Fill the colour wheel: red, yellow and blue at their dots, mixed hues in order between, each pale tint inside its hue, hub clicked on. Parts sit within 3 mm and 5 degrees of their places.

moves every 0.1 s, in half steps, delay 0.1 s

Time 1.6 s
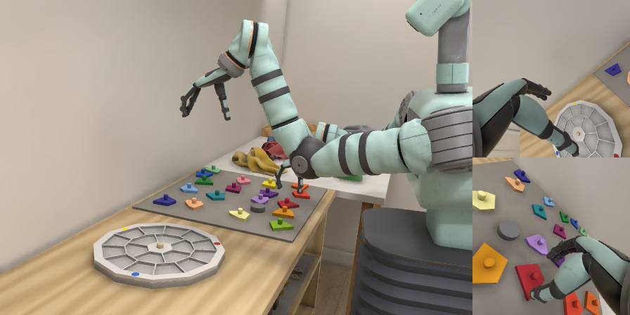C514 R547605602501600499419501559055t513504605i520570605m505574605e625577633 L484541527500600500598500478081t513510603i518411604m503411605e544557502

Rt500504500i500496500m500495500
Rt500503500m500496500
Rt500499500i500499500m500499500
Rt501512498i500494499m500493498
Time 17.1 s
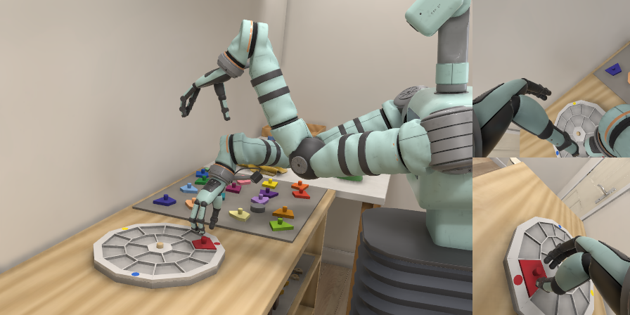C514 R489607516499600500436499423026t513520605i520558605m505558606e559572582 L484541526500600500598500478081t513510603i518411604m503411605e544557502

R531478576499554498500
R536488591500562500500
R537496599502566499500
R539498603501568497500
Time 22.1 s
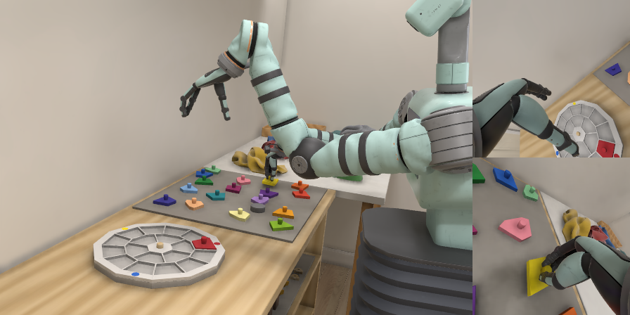C514 R538613653500600500470500595006t513530604i520549605m505547605e619577633 L484541527500600500598500478081t513510603i518411604m503411605e544557502

R435440557500470500500
R443468550501472502500
R468486528
R491492510503494501500
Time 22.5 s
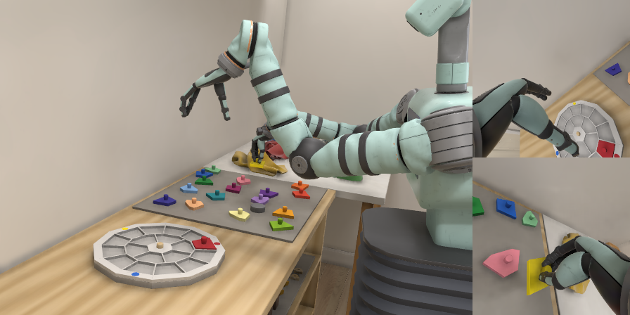C514 R526601663501600500453501588006t513530604i520549605m505547605e610568636 L484541527500600500598500478081t513510603i518411604m503411605e544557502

hold
hold
R503496497501500502500
Le488502485
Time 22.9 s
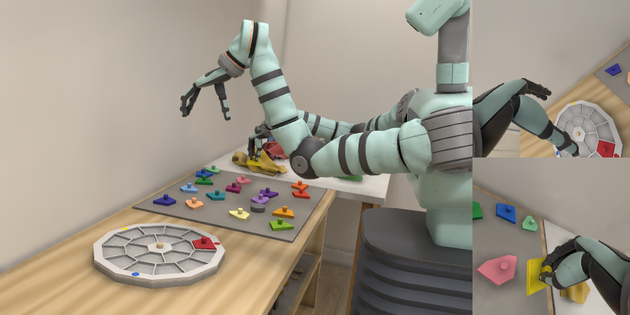C514 R523600666500600501448500586006t513530604i520549605m505547605e609568636 L484541527500600500598500478081t513510603i518411604m503411605e544557502

R501498497 Le481502475
Le477502472
hold
hold
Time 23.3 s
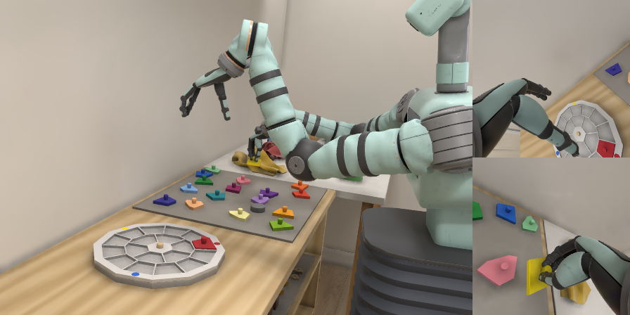C514 R523600666500600501448499586006t513530604i520549605m505547605e609568636 L484541527500600500598500478081t513510603i518411604m503411605e541558498

hold
hold
B500500502
Rt500513495i499492497 B499499509
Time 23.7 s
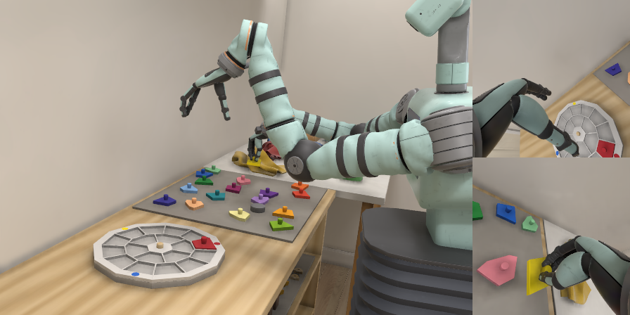C514 R523600666500600501448499586006t513530604i520549605m505547605e609568636 L484541527500600500598500478081t513510603i518411604m503411605e541558498

B498498518
B498497527
B497497536
B496496544
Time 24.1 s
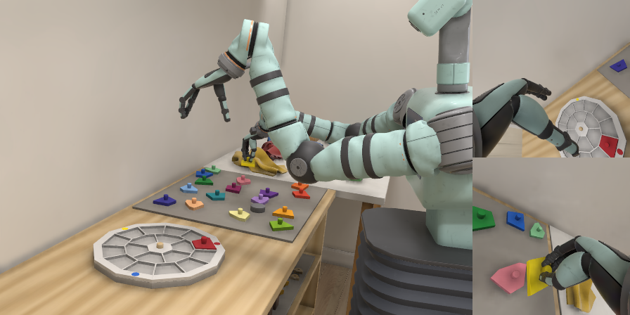C514 R516600661500600501444499583005t512530604i520549605m505547605e603568635 L484541520500600500599500483081t513510603i518411604m503411605e542558494

B496495552
Rt501513496m500495498 B496494559
B495493565
B494493570
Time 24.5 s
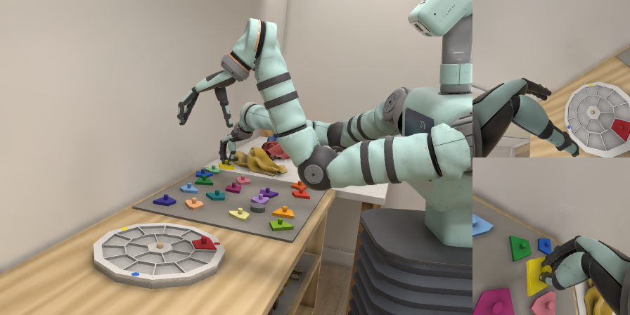C514 R496600644500600501432499573005t512530604i520549605m505547605e586568632 L486541499500600500600500498081t513510603i518411604m503411605e547558483

B494493574
B494492577
B494491579
B494492581
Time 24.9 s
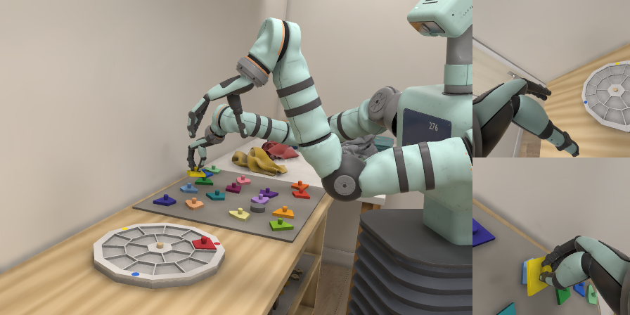C514 R472600614500600501417499556005t512530604i520549605m505547605e563568622 L495541471500600500598500521081t513510603i518411604m503411605e558558469

B494492581
B494492580
B494492578
R504494499 B494492575
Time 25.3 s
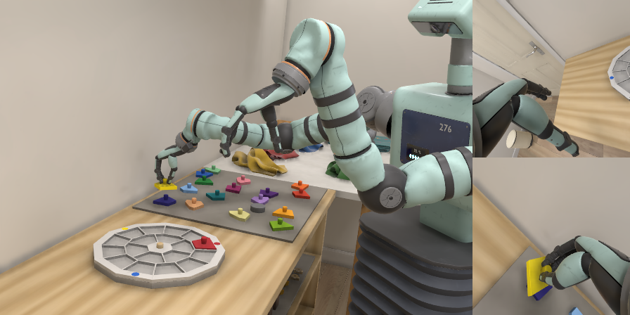C514 R454600576500600500406500534005t512530604i520549605m505547605e540568606 L511541443500600500590500544081t513510603i518411604m503411605e573558456

B494493570
B494494565
B495494560
B496494554
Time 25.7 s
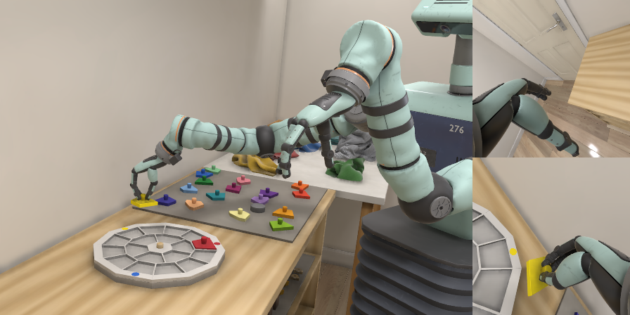C514 R446600539500600500401500513005t512530604i520549605m505547605e524568587 L531541422500600500578500562081t513510603i518411604m503411605e589558448

B496495546
B497496538
B498497529
B498498520
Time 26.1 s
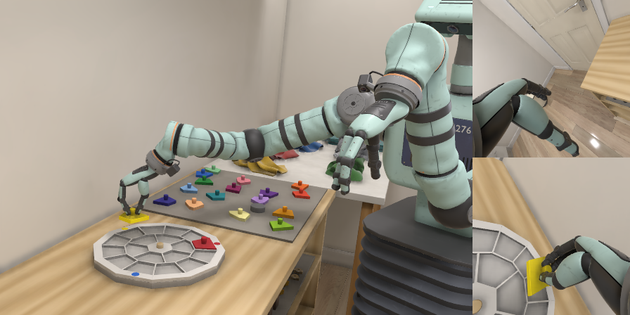C514 R445600515500600500400500499005t512530604i520549605m505547605e515568573 L546541411500600500568500573081t513510603i518411604m503411605e599558445

B499499511
hold
hold
hold
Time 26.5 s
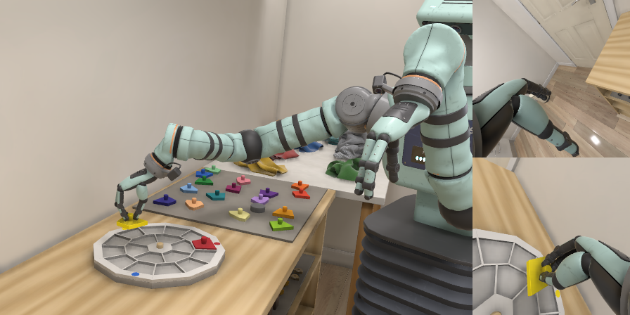C514 R446600508499600500400499495005t512530604i520549605m505547605e513568569 L551541408500600500565500576081t513510603i518411604m503411605e603558444

hold
hold
R503496503500492500500t502513496i498491497
R503496508500484500500
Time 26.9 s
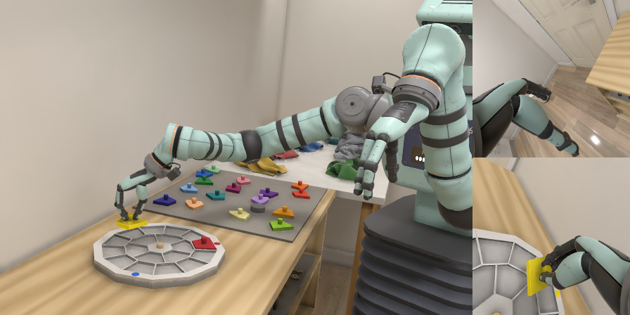C514 R446600508499600500400499495005t512530604i520549605m505547605e513568569 L551541408500600500565500576081t513510603i518411604m503411605e602558444

R500496513500472500500
R500496517500460500500
R502498523500450500500
R500500525500444500500
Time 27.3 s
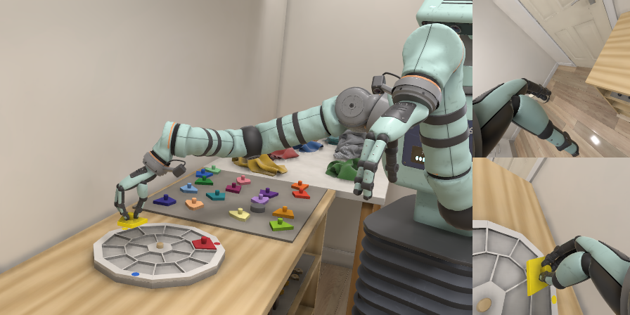C514 R446600511500600500405500470005t513530605i521549606m505547605e514566575 L551541408500600500565500576081t513510603i518411604m503411605e602558444

R499498528498440501500
R499498528498438501500
R499500528500438500500
R500500525500438500500
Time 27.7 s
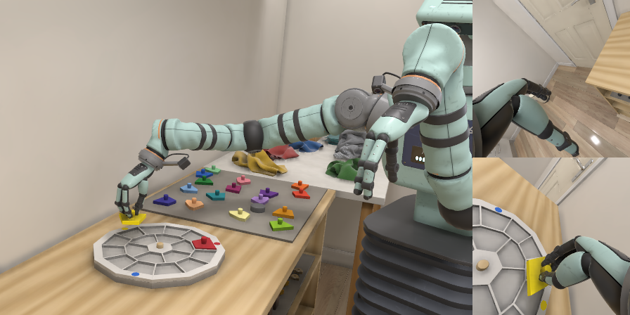C514 R445601517500600500428499431005t513530605i521549606m505547605e516563582 L551541408500600500565500576081t513510603i518411604m503411605e603558444

R500502525500440500500
R500508525500440500500
R501516521501448502500
R502524516501458502500
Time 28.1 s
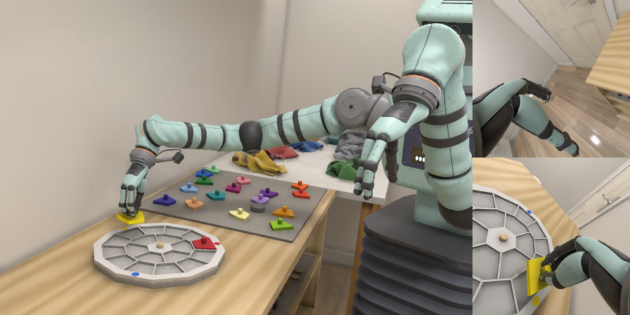C514 R444603522500600499466499406005t513530605i521549606m505547605e515563580 L551541408500600500565500576081t513510603i518411604m503411605e603558444

R502528512502472499500
R503524508502484499500
R503512503
R503500501501498502500
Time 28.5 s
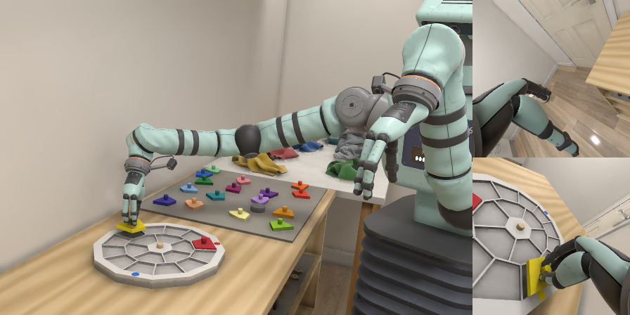C514 R444609524500600499483499401005t513530605i521549606m505547605e513565574 L550541408500600500565500576081t513510603i518411604m503411605e603558444

hold
hold
R503500501500498500500
R503504503500496500500
R503508503i497490496m501496498
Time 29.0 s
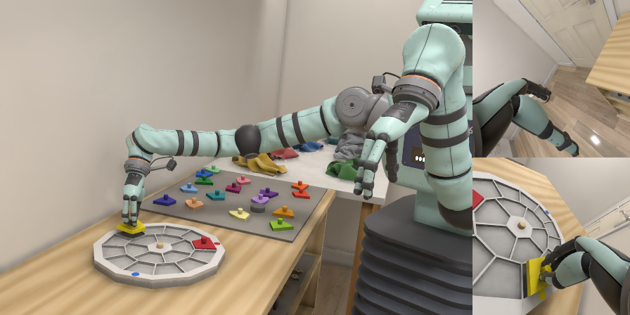C514 R444610524500600499485499401005t513530605i521549606m505547605e513565573 L551541408500600500565500576081t513510603i518411604m503411605e603558444

R503510501
R504510501
R504508501
R504504501
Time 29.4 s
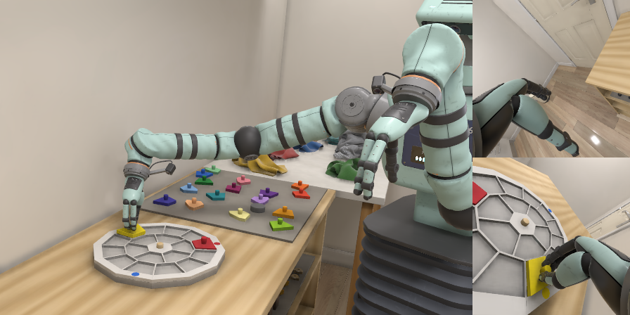C514 R444613525500600499486499401006t513530605i520549606m506547605e513566572 L551541408500600500565500576081t513510603i518411604m503411605e603558444

R504502501
hold
hold
R503496501t502510497i499493498m500497499
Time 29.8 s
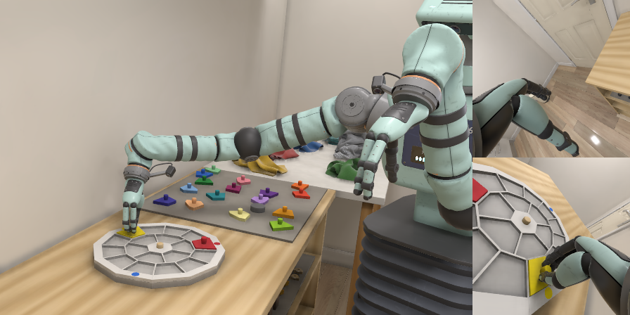C514 R444614525500600499486499401006t513530605i520549606m506547605e513567572 L551541408500600500565500576081t513510603i518411604m503411605e603558444

R503494501t500504499i500497499m500499500
Rt500499500i500501500m500501500
R504494501t500499500m500501500
Rt500498500i499502500m500502500
R504490501t500498500i499502500m500503500
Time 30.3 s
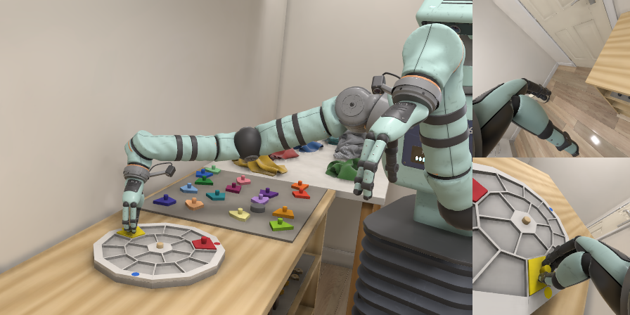C514 R444614525500600499486499401009t513528605i520551606m506548606e513566572 L550541408500600500565500576081t513510603i518411604m503411605e602558444

R504478501t500495499i500505499m500507499
R503464503t500493499i500507499m500510499
R508458516t500494500m500507500
R513460536
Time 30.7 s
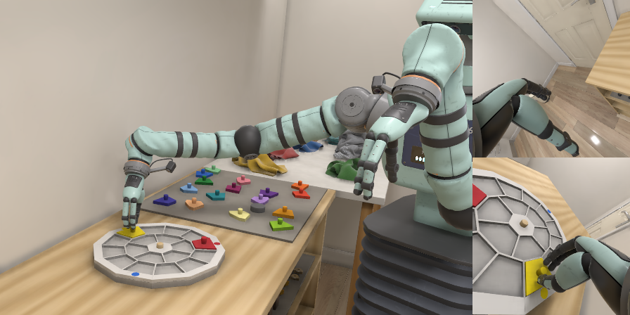C514 R444611525500600499486499401016t513525604i519554605m506553605e513565573 L551541408500600500565500576081t513510603i518411604m503411605e602558444

R518464564500502500500
R525470589500506500500
R531480612500512500500
R533488630499520498500e552494586
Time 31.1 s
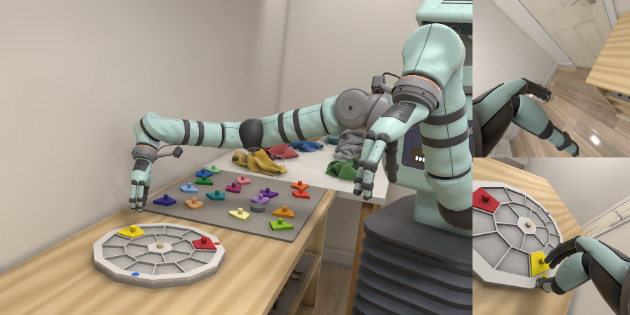C514 R446604535499600500485499401026t513520605i519559605m506559605e517562586 L550541408500600500565500576081t513510603i518411604m503411605e602558444

R536494638499530498500
R536498638499538498500
R536498638502548499500
R536498638502556499500
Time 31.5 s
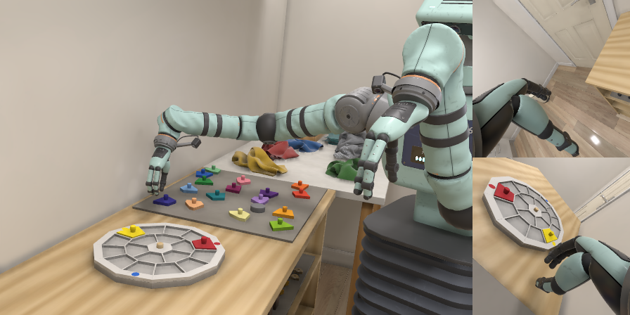C514 R453602563499600499467499406027t513520605i519559605m506559605e531560606 L551541408500600500565500576081t513510603i518411604m503411605e603558444

R535498636500562500500
R534498632500568500500
R533498624500570500500
R530498615502572499500
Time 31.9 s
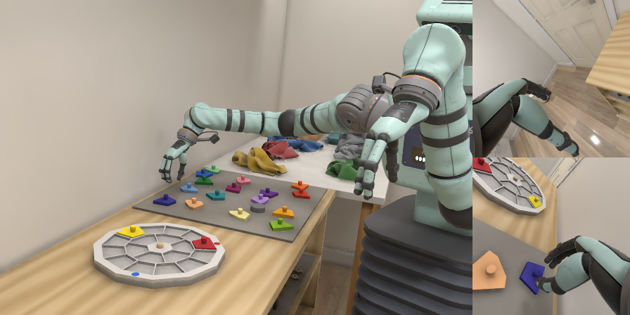C514 R461602596499600499426499433027t513520605i519559605m506559605e549558620 L551541408500600500565500576081t513510603i518411604m503411605e603558444

R527498607502572499500e555488525
R526498599500572500500
R525498595500572500500
R524498591503572501500
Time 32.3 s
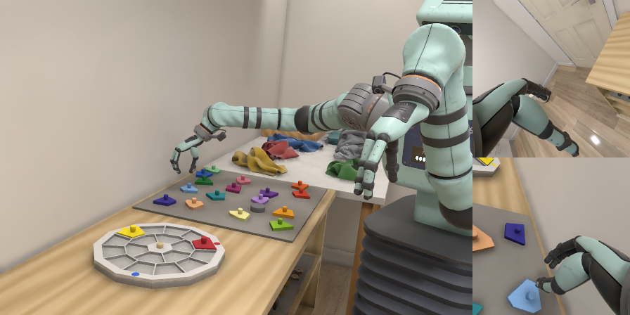C514 R466602617500600500403500474027t513520605i519559605m506559605e562555627 L551541408500600500565500576081t513510603i518411604m503411605e603558444

R524498585503572501500
R522498581500572500500
R522498579500574500500e500498500
R520498576502572499500
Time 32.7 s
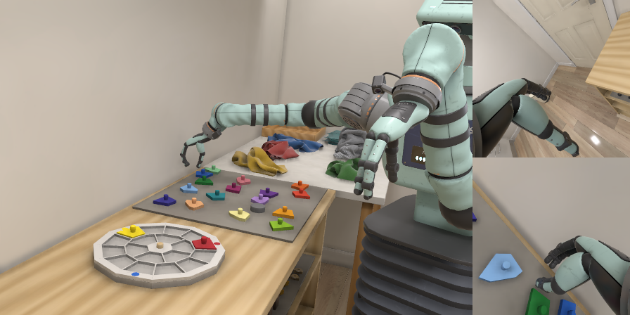C514 R470602639500600499406500534027t513520605i519559605m506559605e566551629 L551541408500600500565500576081t513510603i518411604m503411605e603558444

R520498574503572501500
R519500572503572501500
R520502569502574499500
R519506565502570499500
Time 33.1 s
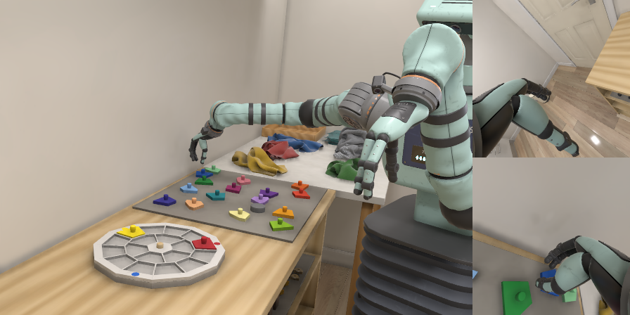C514 R474602655499600500437500578027t513520605i519559605m506559605e564550628 L551541408500600500565500576081t513510603i518411604m503411605e603558444

R515516554502560499500
R513526542502550499500
R510530528502534499500
R509530518502522499500
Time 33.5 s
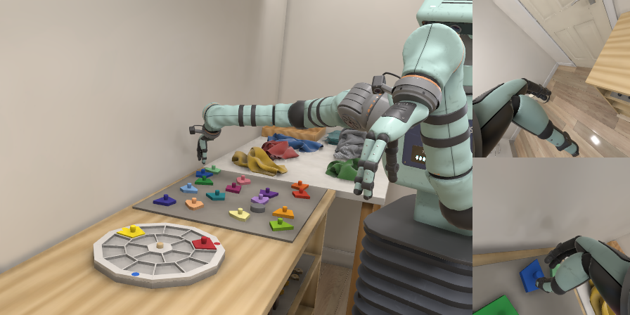C514 R476605666500600500473500596027t513520605i519559605m506559605e555552625 L551541408500600500565500576081t513510603i518411604m503411605e603558444

R507518508
hold
R504498501
hold
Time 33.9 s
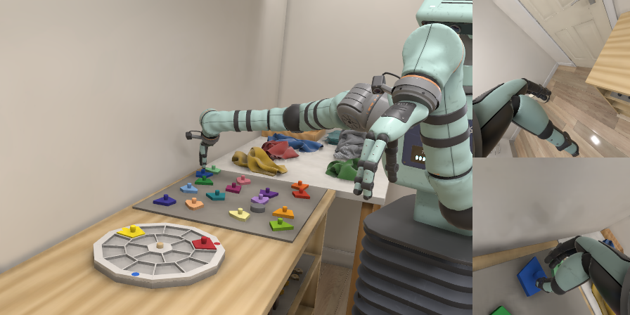C514 R477610669500600501487499599027t513520605i519559605m506559605e552554623 L551541408500600500565500576081t513510603i518411604m503411605e603558444

R502500499t500505500i501499500m500497500
R504510499t500507500i501496500m500495500
R504520501m500495500
R504520499t500506500i500496500m500495500
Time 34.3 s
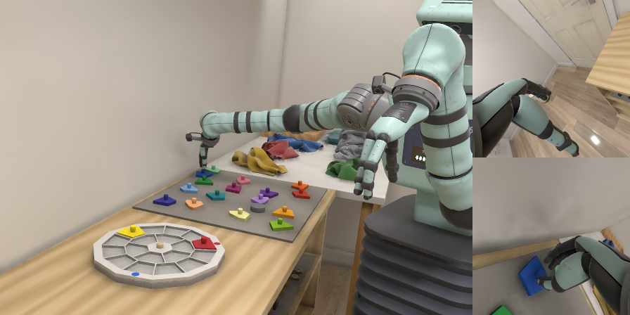C514 R478612669500600501487499599021t513523605i520558605m506556605e552555623 L551541408500600500565500576081t513510603i518411604m503411605e603558444

R504516499t500505500i500496500m500495500
R504508501t500505500i500496501m500495500
Rt500505500i500496501m500495500
Rt500501500i500495500m500499500
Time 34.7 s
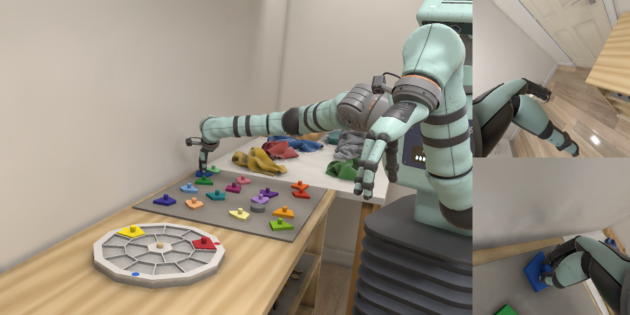C514 R478616669500600501487499599009t513529605i521553606m506550606e551557622 L551541408500600500565500576081t513510603i518411604m503411605e603558444

Rt500504499i499497499m499498499
Rt500509497i499495498m499496498
Rt501514494i498494497m499494497
Rt501513495
Rt501509497m500497499
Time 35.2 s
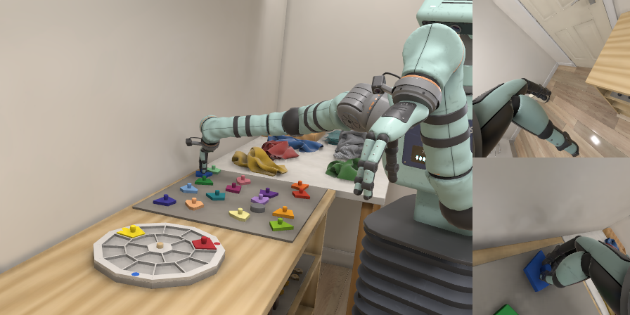C514 R478616669500600501487499599006t513531605i520551606m505548605e551557622 L551541408500600500565500576081t513510603i518411604m503411605e603558444

R502494499
R502478499i499493498
R501460497t501510497
R497452486500494500500
R491452467500484500500
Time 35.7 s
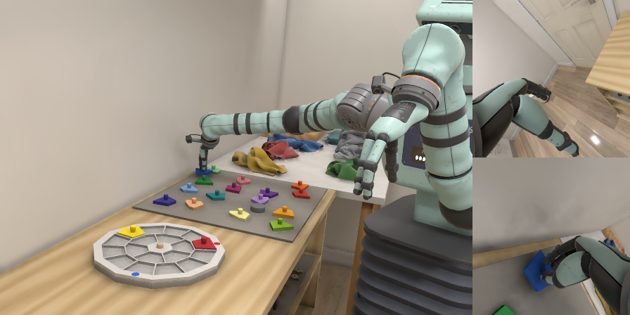C514 R478613669500600501487499599005t513531604i520552605m505547605e552555623 L551541408500600500565500576081t513510603i518411604m503411605e603558444

R480458443500472500500t501511496m500497498
R469464420500460500500t501512496i498492498m500496498
R463476394500448500500t501513495i498491497e506490506
R459488379498440501500e499494503
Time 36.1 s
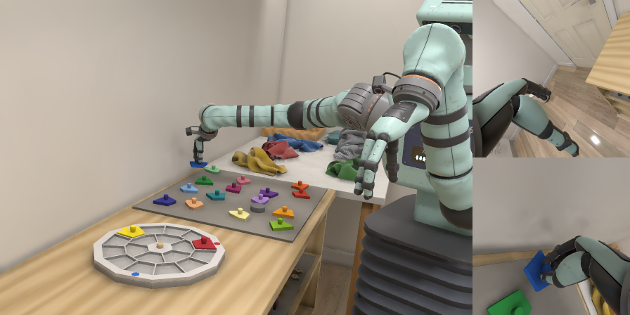C514 R473603657500600501467499594005t512532604i520552606m505547605e555552625 L551541408500600500565500576081t513510603i518411604m503411605e603558444

R458494370497436499500
R460496370497434499500
R464496368498434501500
R467496365498434501500
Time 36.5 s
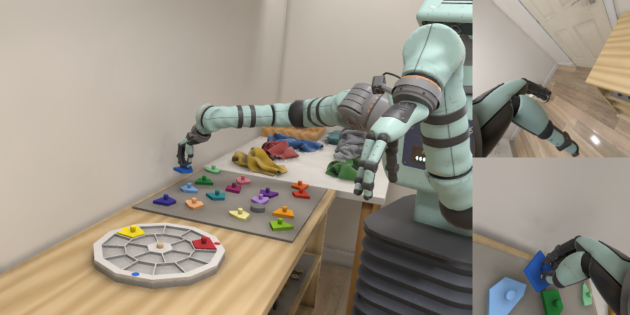C514 R464602630500600501428499570005t512532604i520551605m505547605e555551625 L551541408500600500565500576081t513510603i518411604m503411605e603558444

R469496365498434501500
R474496365498432501500
R477494364498432501500
R480496365498434501500
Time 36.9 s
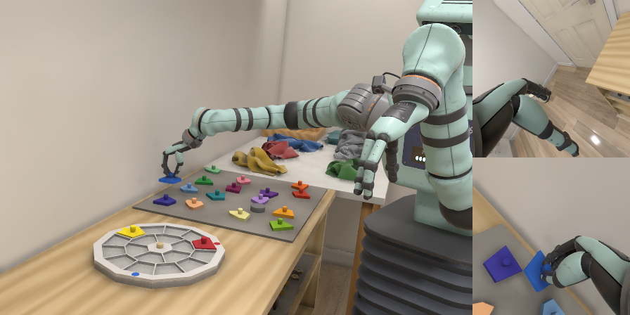C514 R457602600500600502404499527005t512532604i520551605m505547605e549552622 L551541408500600500565500576081t513510603i518411604m503411605e603558444

R484496364497434499500
R486494363497432499500
R490494364498432501500
R494494362496434501500
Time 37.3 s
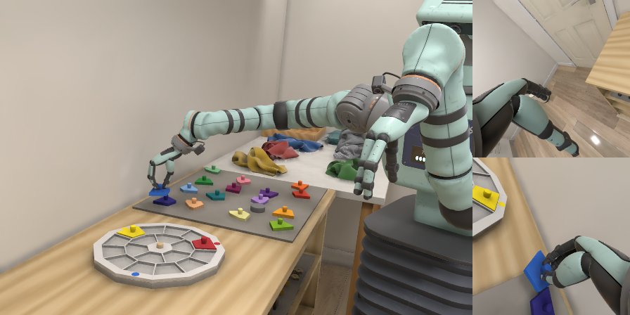C514 R453602571500600501403500477005t512532604i520551605m505547605e538552615 L551541408500600500565500576081t513510603i518411604m503411605e603558444

R496494363496434501500
R499494365498434501500e441526430
R503494363498434501500e443538418
R506494362498434501500e446540407
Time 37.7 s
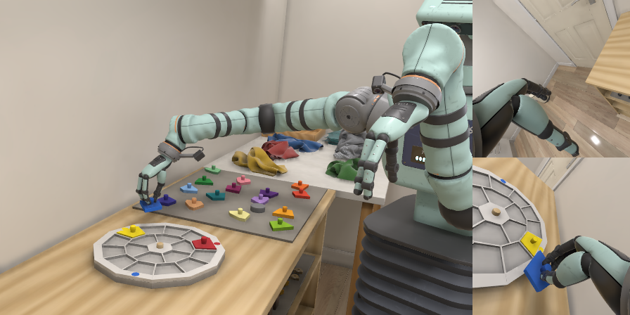C514 R452602541500600501425500434005t512532604i520551605m505547605e526554603 L551541408500600500565500576081t513510603i518411604m503411605e603558444

R511494363498434501500e448538395
R513494362498434501500
R517496362498436501500
R521500367498438501500t503512496i498491497
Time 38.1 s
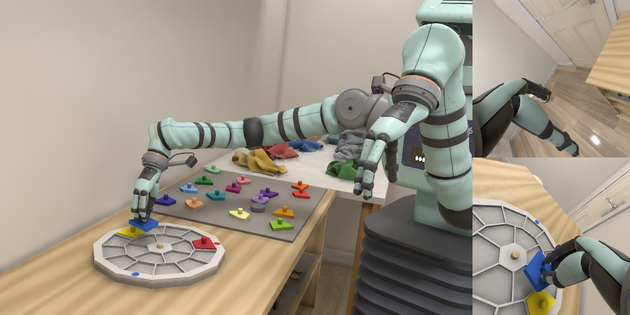C514 R453603511500600500466500406005t512532604i520551605m505547605e515562581 L551541408500600500565500576081t513510603i518411604m503411605e603558444

R521510385498446501500
R519520409498458501500
R515524440500472500500
R511524464501484502500
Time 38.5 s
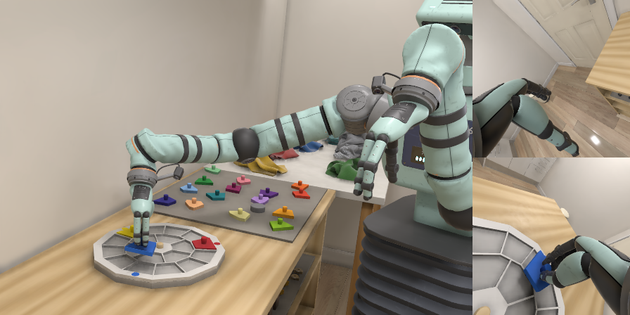C514 R457606486501600499507499400005t513532604i520551605m505547605e510565555 L550542408500600500565500576081t513510603i518411604m503411605e602558444

R507514485501492502500
hold
hold
hold
